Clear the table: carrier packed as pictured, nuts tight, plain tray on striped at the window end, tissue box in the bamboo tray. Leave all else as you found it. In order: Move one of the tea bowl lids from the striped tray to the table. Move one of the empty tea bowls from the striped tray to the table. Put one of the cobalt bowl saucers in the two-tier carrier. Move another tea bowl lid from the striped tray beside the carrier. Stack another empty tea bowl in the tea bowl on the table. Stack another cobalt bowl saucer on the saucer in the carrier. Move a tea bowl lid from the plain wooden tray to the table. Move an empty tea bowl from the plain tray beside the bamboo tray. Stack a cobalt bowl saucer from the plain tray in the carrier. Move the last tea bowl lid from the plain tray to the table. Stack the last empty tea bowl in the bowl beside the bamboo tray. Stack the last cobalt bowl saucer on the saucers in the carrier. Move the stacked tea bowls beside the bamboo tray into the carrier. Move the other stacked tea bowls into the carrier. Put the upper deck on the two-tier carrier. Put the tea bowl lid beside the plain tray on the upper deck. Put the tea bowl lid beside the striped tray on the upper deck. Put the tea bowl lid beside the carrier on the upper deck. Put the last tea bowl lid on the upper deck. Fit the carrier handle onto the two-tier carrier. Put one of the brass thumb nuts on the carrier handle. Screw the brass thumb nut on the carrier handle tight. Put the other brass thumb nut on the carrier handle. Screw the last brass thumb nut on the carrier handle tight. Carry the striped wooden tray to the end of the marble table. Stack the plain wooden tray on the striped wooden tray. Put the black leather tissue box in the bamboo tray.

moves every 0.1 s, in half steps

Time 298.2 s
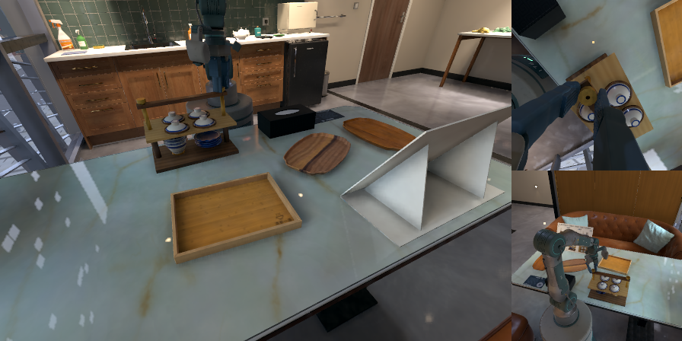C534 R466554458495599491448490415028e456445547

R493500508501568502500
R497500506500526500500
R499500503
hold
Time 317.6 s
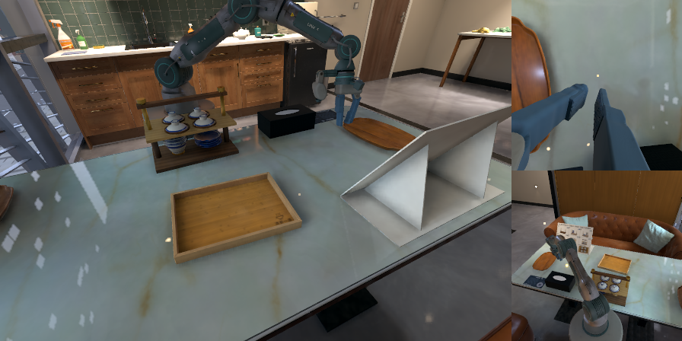C534 R581589455502597474401498487016e493495498

R607530537500458496500
R580522529501466497500
R553514517501478497500
R523506505500490496500
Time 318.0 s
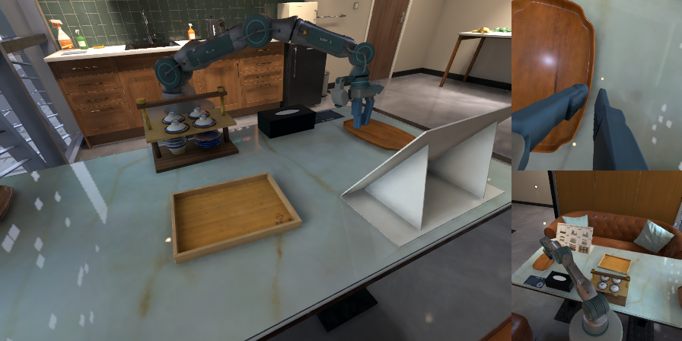C534 R599595462509597476407499463016e502512500

hold
hold
hold
R497496499500500500500
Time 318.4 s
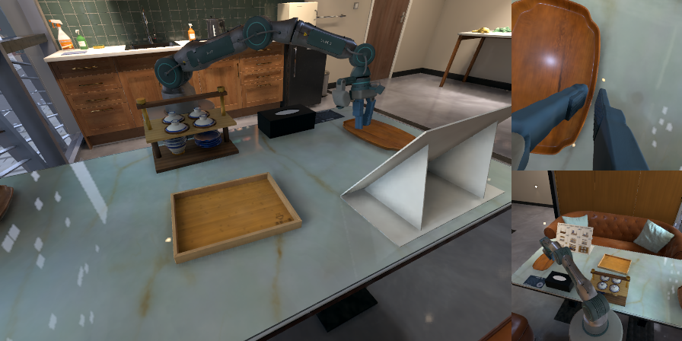C534 R600595462510597476408500462016e503512500

R497496499
R499504498
R499516498
R500528500500498500500
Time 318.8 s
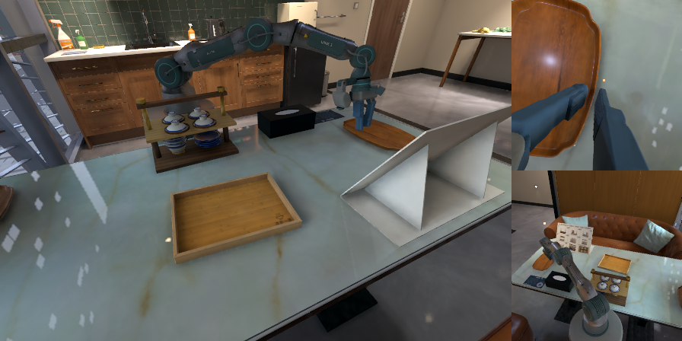C534 R600597462510597476408500461016e503514500

R500538500
R500538500
R500530500
R500520500
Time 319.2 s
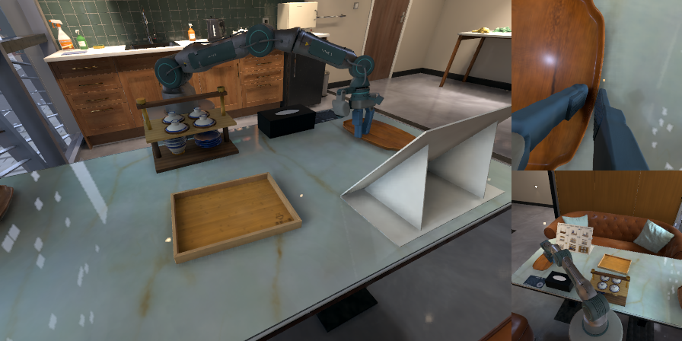C534 R601605461510597476408500461016e505519499

R501512502
R499506503
hold
hold
R496500502500500500484
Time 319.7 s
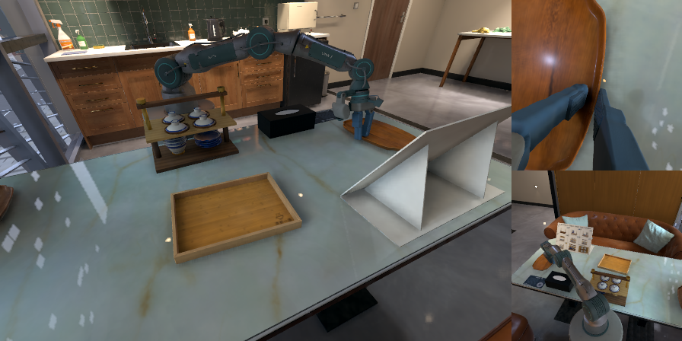C534 R601607462510597476408500461016e505521499

hold
hold
hold
hold
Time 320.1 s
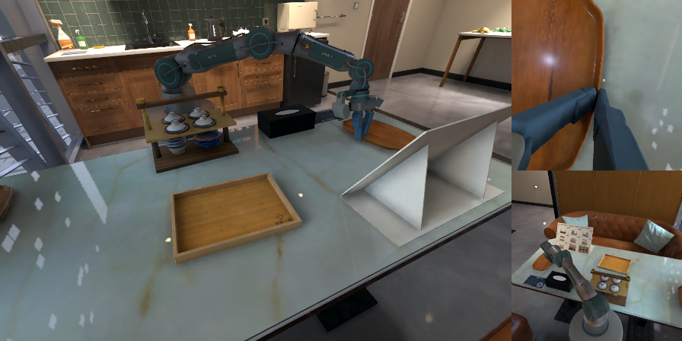C534 R601607462510597476408500461004e505521499

hold
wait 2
R499490503507498487500
R502482504513498474500
R504474503518500463500
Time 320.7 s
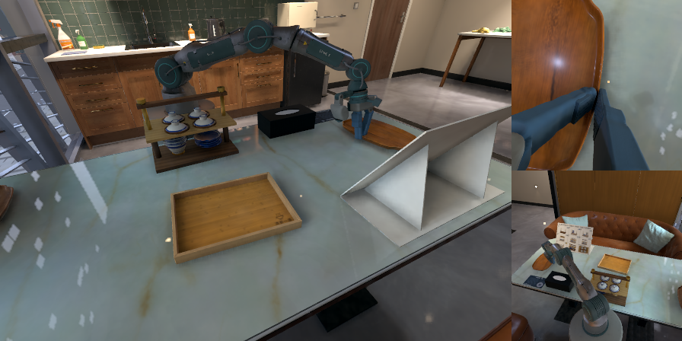C534 R602606462519596480409510460004e502513498

R502472504520500457500
R502468504520500457500
R500462500516502464500
R492448493510504476500
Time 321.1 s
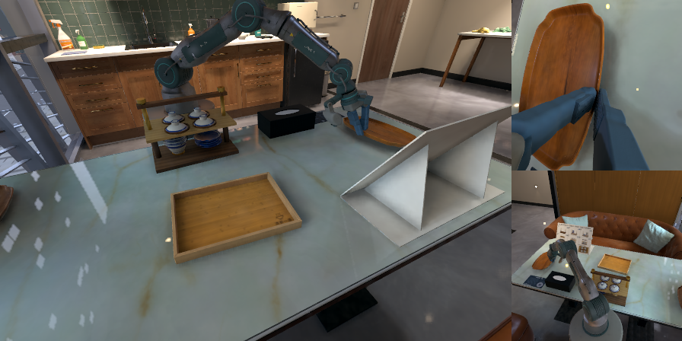C534 R603600463546588492416541464004e494497495

R476436486503508489500
R445440471503518496500
R410458454502528499500
R390470442499534498500
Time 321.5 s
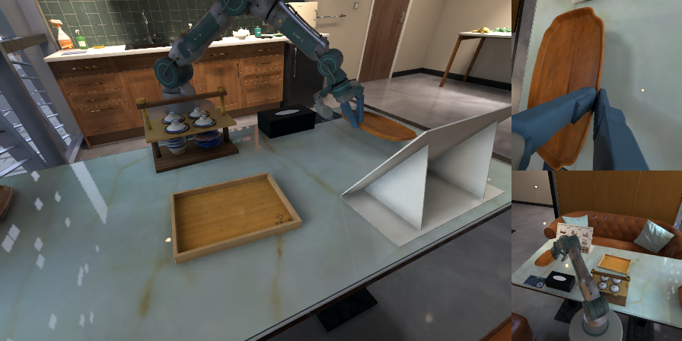C534 R592590457549586487414545476004e484484494

R383474441500538500500
R382478440500538500500
R382478440500538500500
R382478440500538500500
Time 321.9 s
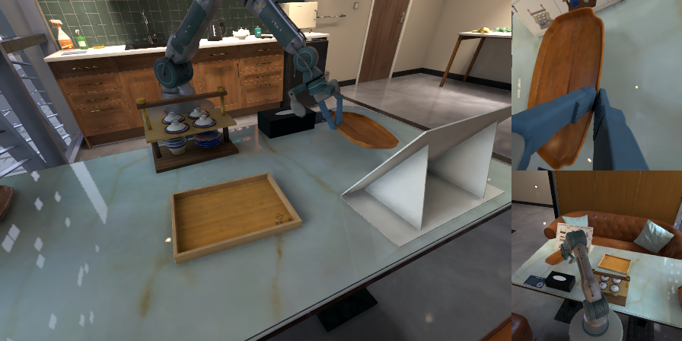C534 R567586444544586474411545500004e471471493

R382476440500540500500
R381478438500540500500
R381478438500538500500
R381478438500538500500
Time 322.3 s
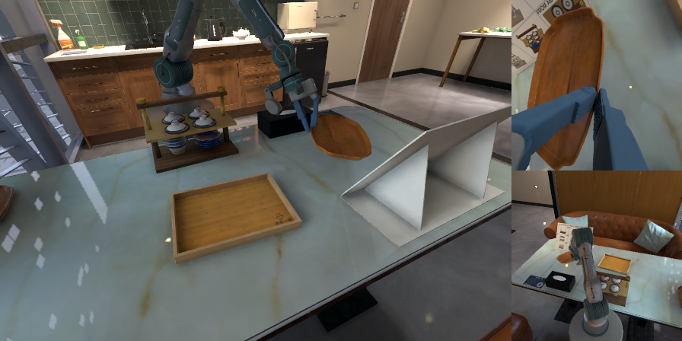C534 R542582431535586463414545525004e458463492

R380476441498540501500
R380476441498540501500
R380478441498540501500
R381478438497538499500
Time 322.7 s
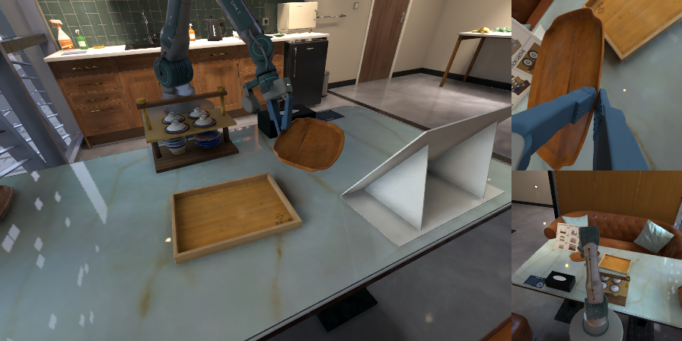C534 R517578419522587455425545549004e447458492

R381476438497538499500
R380476441500540500500
R380476441500540500500
R380476441498540501500
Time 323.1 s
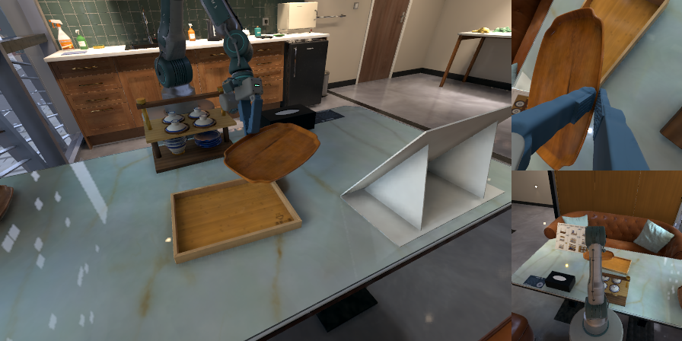C534 R491574406509587451442545568004e438454491

R379478441496538502500
R379478443496538502500
R380478445497540499500
R380482448497540499500
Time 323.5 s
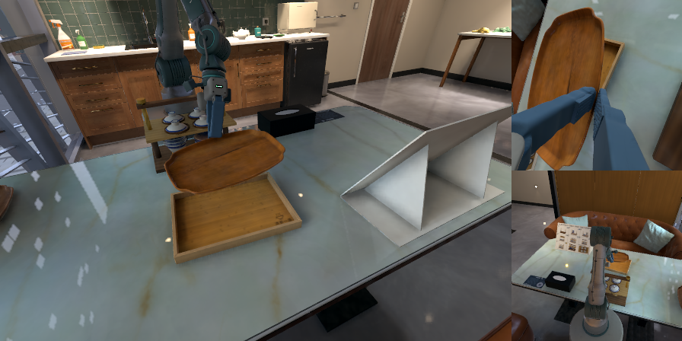C534 R466570394495587450464545582004e430453488

R377488451498540501500
R376494457496540502500
R376498461496540502500
R374504467498542501500
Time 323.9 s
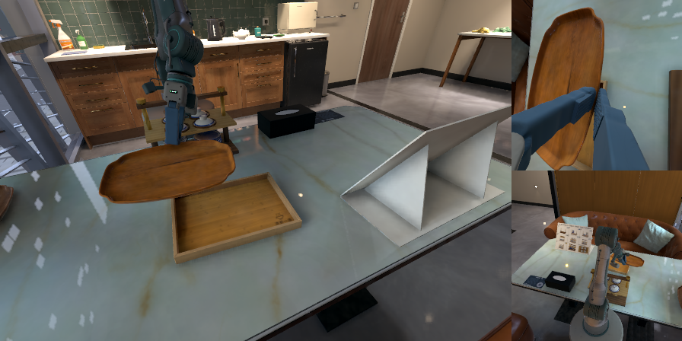C534 R439570385481587454489545589004e425454484

R373508469498542501500
R372512475496542502500
R371514478497542504500
R371516478497542504500
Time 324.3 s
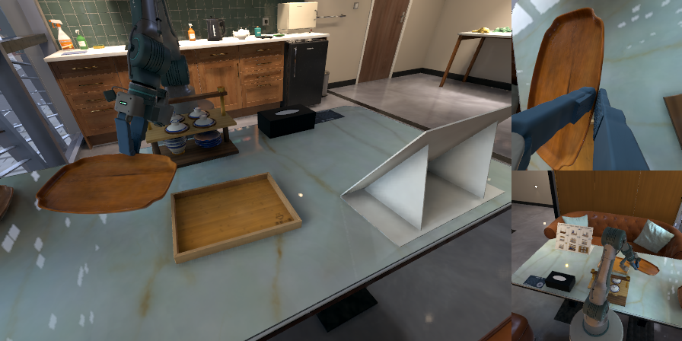C534 R412573379467587462517544588004e419457476

R372518479498542501500
R370518480498542501500
R370518480497542504500
R372518479497542504500
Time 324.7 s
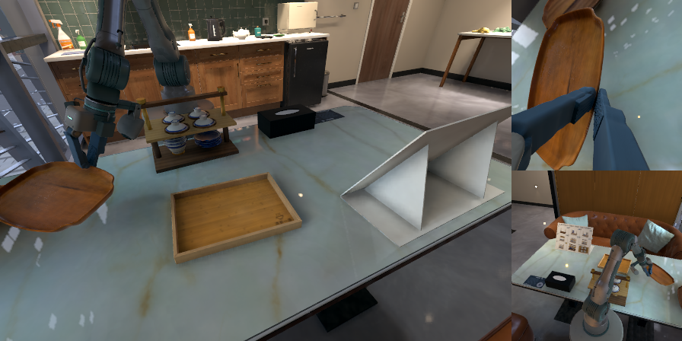C534 R384578375457587475543544579004e411462465

R372516479497542504500
R372516479497542504500
R373518481497542504500
R373518481496542502500
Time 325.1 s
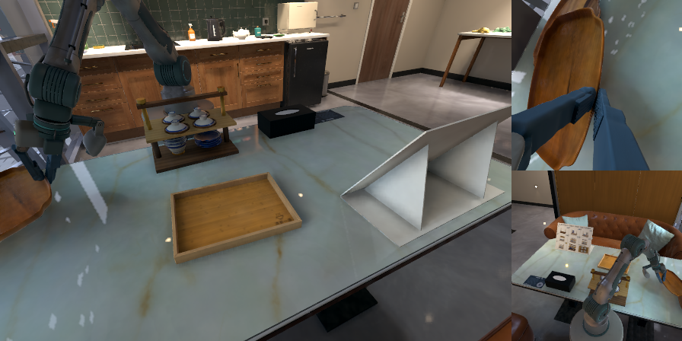C534 R357583370451587490565544562004e400472454

R373518481498540501500
R375518480499540503500
R382516481498538505500
R408512487497530504500
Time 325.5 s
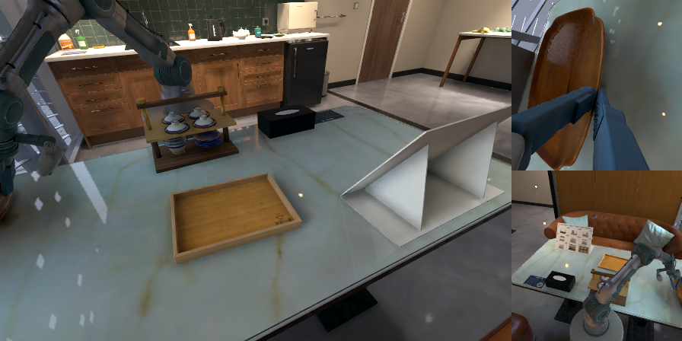C534 R331588366450587505581544540004e387486444

R439506493497520504500
R471500498
R491496500
R499496503499500503500
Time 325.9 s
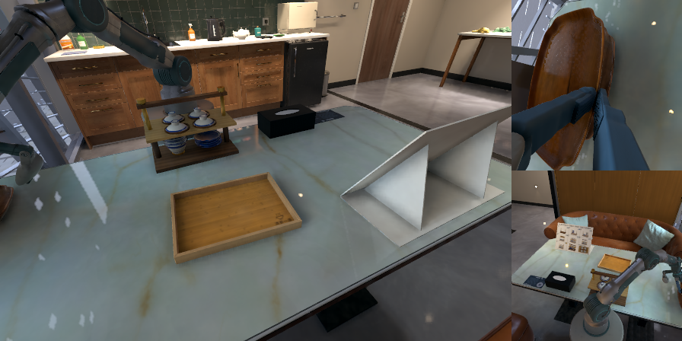C534 R323589365450586509583545532004e383491441

hold
hold
R499504503
R497514504497502504500
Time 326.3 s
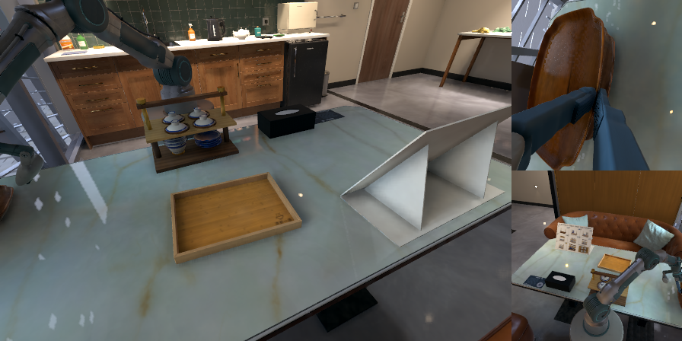C534 R323590365450586509584545532004e383492441

R496530505498504505500
R494540506
R496536505502502495500
R498524505504502482500
